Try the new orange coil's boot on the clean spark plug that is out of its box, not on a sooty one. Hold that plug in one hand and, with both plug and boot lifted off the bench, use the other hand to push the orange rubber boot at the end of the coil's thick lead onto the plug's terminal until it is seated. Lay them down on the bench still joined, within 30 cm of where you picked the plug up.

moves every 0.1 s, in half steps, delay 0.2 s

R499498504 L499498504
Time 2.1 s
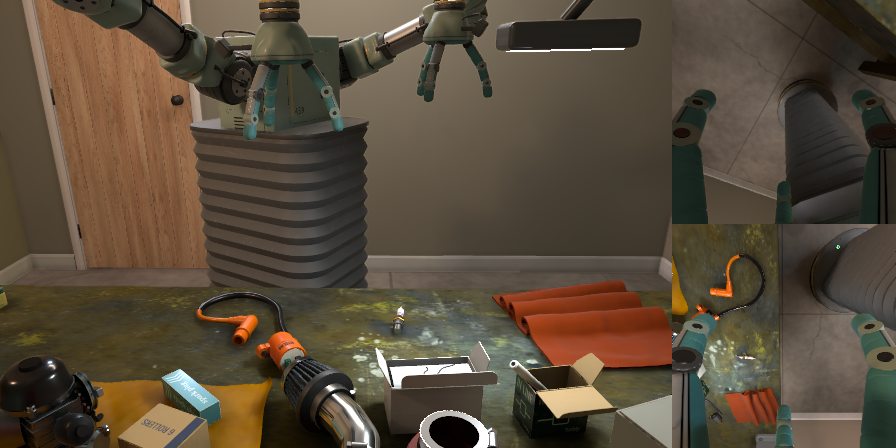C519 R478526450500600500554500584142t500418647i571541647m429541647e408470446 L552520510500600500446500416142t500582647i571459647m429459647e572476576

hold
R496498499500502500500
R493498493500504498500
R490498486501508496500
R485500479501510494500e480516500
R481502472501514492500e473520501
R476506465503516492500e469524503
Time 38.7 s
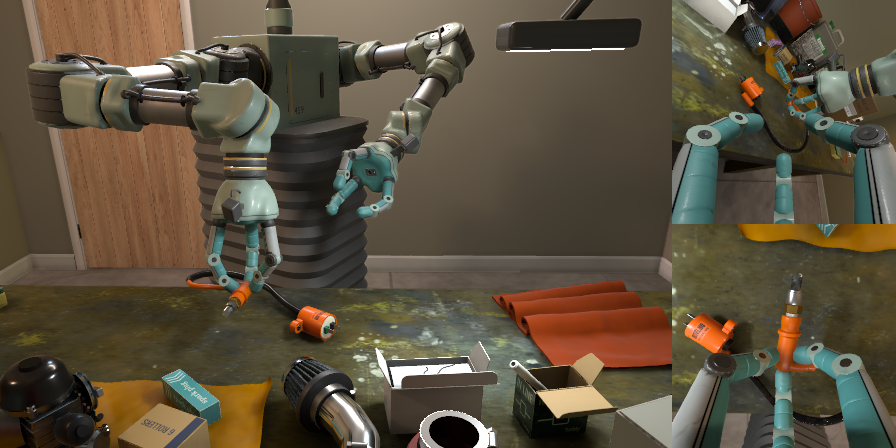C519 R465580412497598480414507550016t500487644i514510645m485508645e399512440 L501558450452535420475406475050t500533646i528484646m472483646e559499549

R499534504
R499520504
R499510504t501522486m527486482
Rt501522486
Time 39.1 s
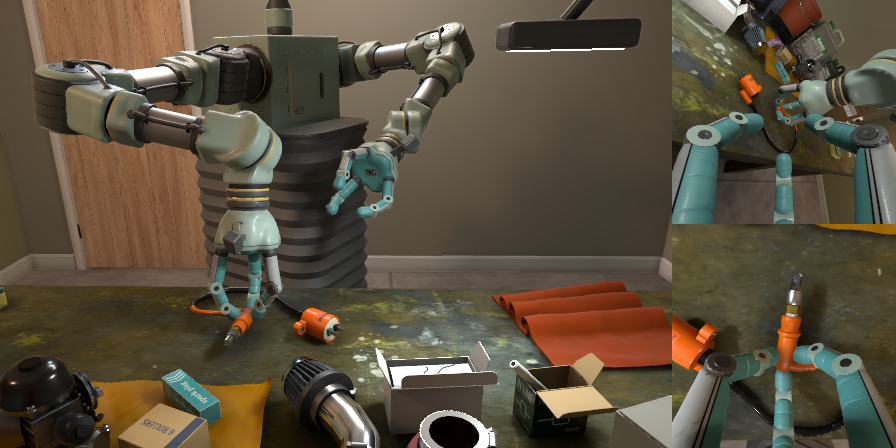C519 R465589412497598480414507551016t500487644i514510645m485508645e401513439 L501558450452535420475406475050t500533646i528484646m472483646e559499549

Rt501522486
Rt501522486
Rt501522486
Rt501522486i470482476
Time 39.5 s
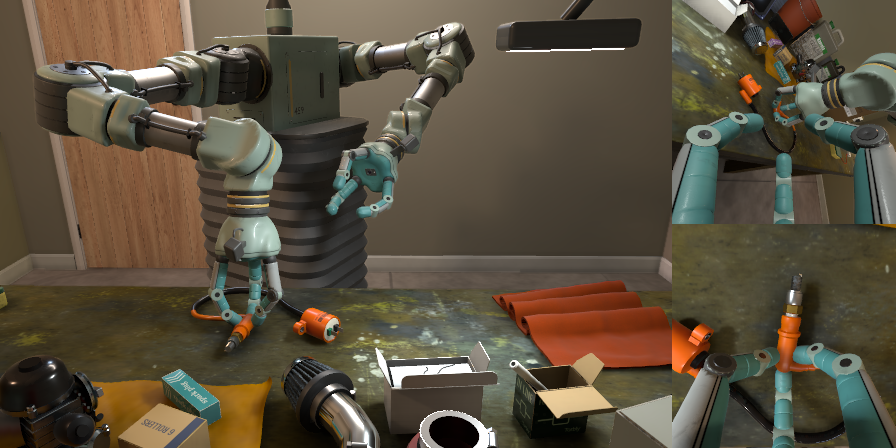C519 R465590412497598480414508551016t500487644i514510645m485508645e401514439 L501558450452535420475406475050t500533646i528484646m472483646e559499549

Rt501522486
Rt501522486
Rt501517490i476485483m521489487
Rt500506497i491495496m508496497
Rt500499500i501500500m499500500
Rt500498500i502501500m498501500
Rt500497500i502502500m498501500
Rt500496500i502502500m497502500
R500498502t500489501i508504500m492505501
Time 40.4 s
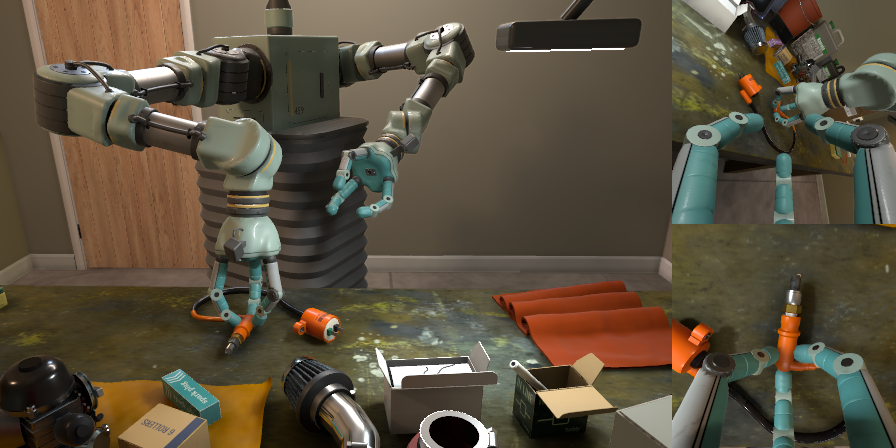C519 R465590412497598480414508551021t500485645i517511646m483509645e401514439 L501558450452535420475406475050t500533646i528484646m472483646e559499549

Rt500490502m490506501
Rt500492501i506502500m494504501
Rt500496501
R499494504
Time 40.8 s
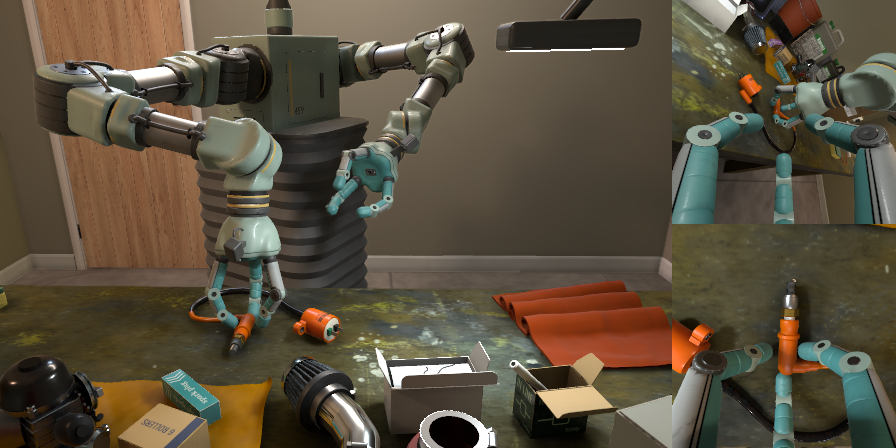C519 R465590412497598480414508551038t500474646i523515646m475514646e401514439 L501558450452535420475406475050t500533646i528484646m472483646e559499549

R499488504t500498500
R499478504t500495500i504502500m497502500
R500458502t500490500i508504500m493504500
R500438502m493504500
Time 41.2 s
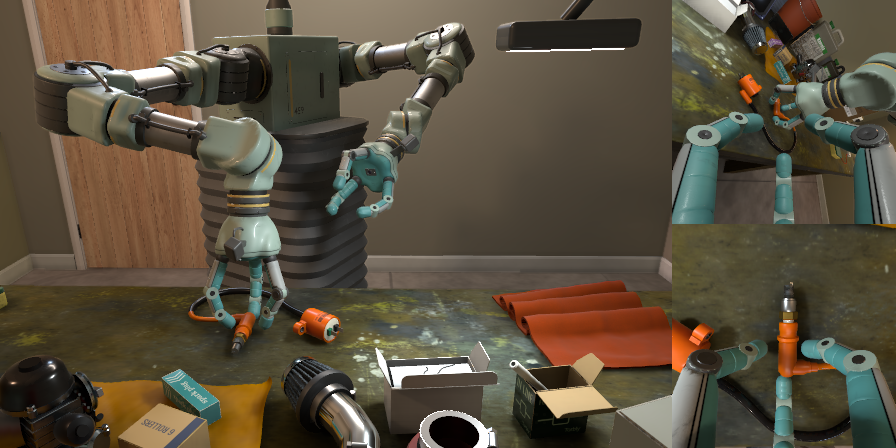C519 R465590412497598480414507551042t500471646i525515646m474515647e401514439 L501558450452535420475406475050t500533646i528484646m472483646e559499549

R500410502
R499390504
R500384502
R499394504
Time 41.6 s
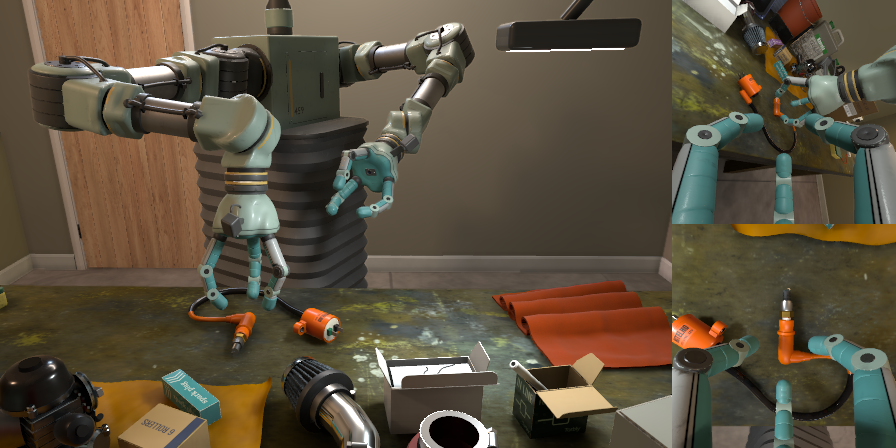C519 R465578412497598480414508551059t500462646i532519646m468519647e399511440 L501558450452535420475406475050t500533646i528484646m472483646e559499549

R500422502
R499452504
hold
R500490502
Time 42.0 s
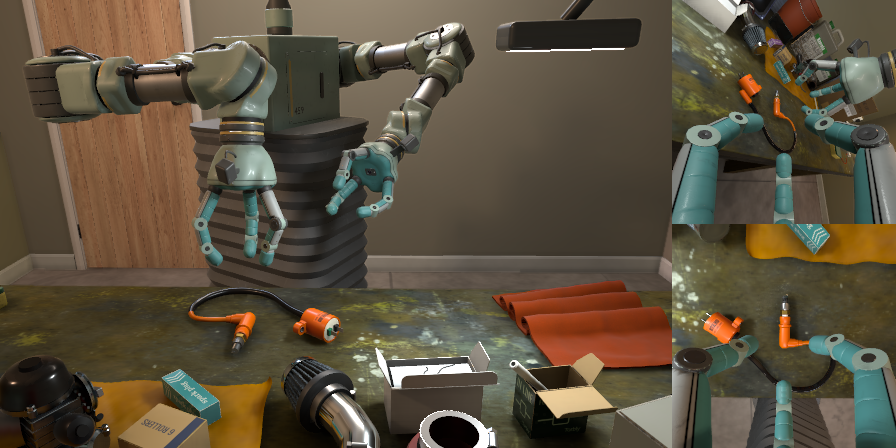C519 R465564412497598480414508551060t500462646i533519646m467519647e398509440 L501558450452535420475406475050t500533646i528484646m472483646e559499549

hold
R500496502
hold
hold
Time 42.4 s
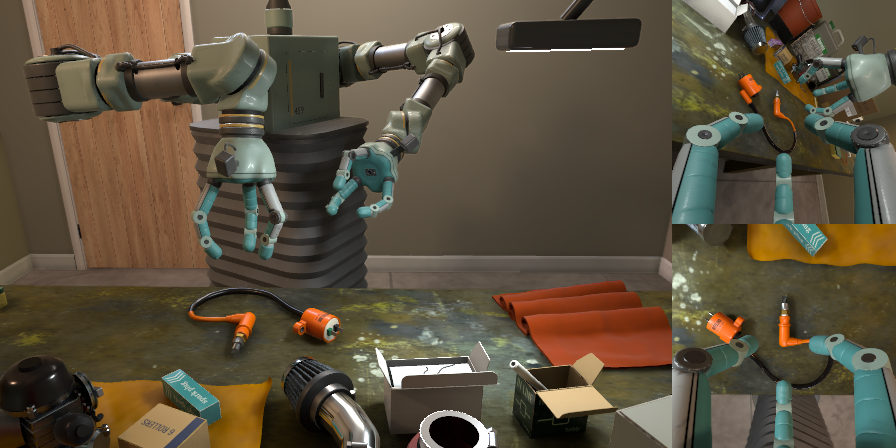C519 R465563412497598480414508551060t500462646i533519646m467519647e399509440 L501558450452535420475406475050t500533646i528484646m472483646e559499549

hold
hold
hold
hold
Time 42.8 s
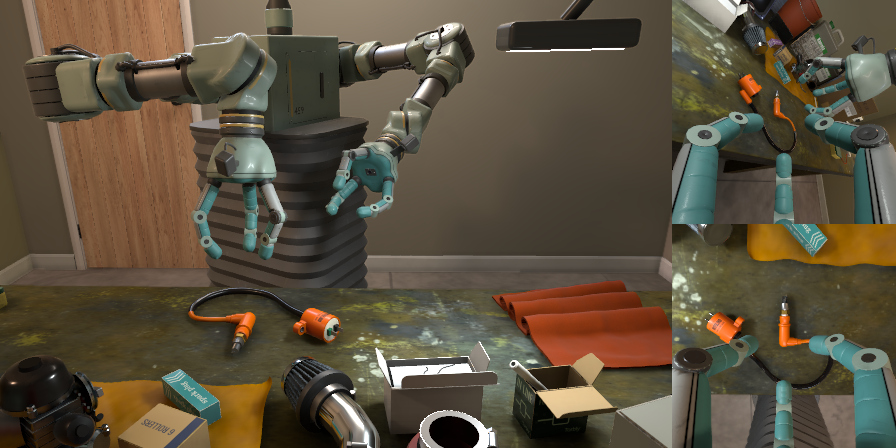C519 R465563412497598480414508551060t500462646i533519646m467519647e399509440 L501558450452535420475406475050t500533646i528484646m472483646e559499549

hold
hold
hold
hold
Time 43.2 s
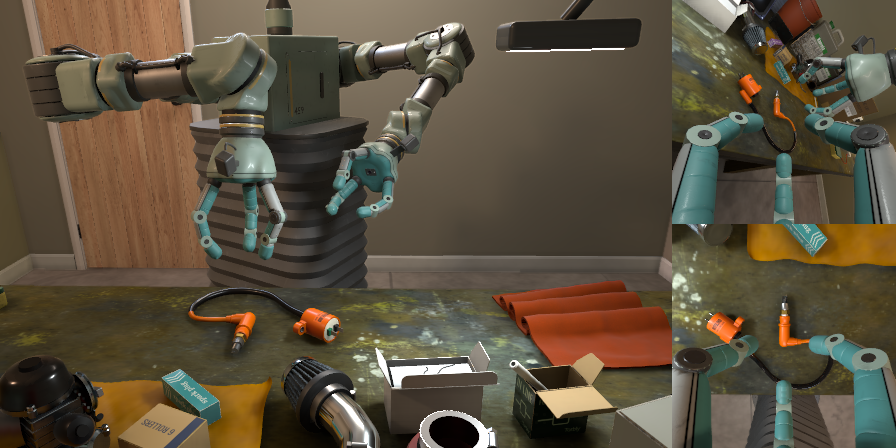C519 R465563412497598480414508551060t500462646i533519646m467519647e399509440 L501558450452535420475406475050t500533646i528484646m472483646e559499549

done
